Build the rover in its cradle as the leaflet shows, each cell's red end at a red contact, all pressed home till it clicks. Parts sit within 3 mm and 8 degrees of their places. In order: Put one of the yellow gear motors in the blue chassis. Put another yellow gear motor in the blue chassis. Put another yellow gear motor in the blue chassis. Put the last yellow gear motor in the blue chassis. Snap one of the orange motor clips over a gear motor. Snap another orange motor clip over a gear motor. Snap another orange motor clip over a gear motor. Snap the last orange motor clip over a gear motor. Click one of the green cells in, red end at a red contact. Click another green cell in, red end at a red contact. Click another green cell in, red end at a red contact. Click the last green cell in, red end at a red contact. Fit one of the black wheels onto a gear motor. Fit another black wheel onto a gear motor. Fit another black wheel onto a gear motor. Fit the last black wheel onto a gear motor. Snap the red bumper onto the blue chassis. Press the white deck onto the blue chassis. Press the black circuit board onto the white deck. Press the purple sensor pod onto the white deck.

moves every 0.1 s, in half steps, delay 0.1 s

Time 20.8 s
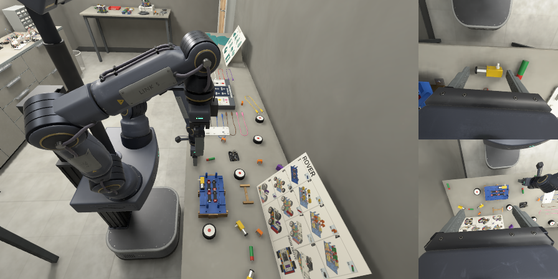C546 R500598344500600500494500600110e431566320 L493712416500600500498500600084e466581436

hold
L498500502
L498500502500500500460
L498500502500500500460
L498498500500500498460
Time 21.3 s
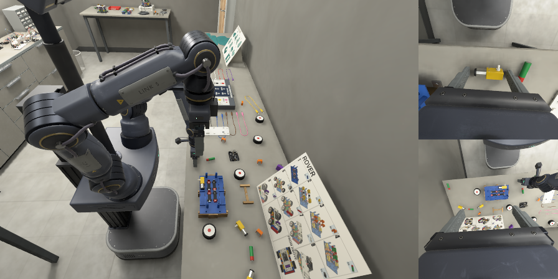C546 R500598344500600500494500600110e431566320 L492713416500600500498500600084e468583435

hold
L500498500500500500460
L500500502500500500490
L498500502500500500490
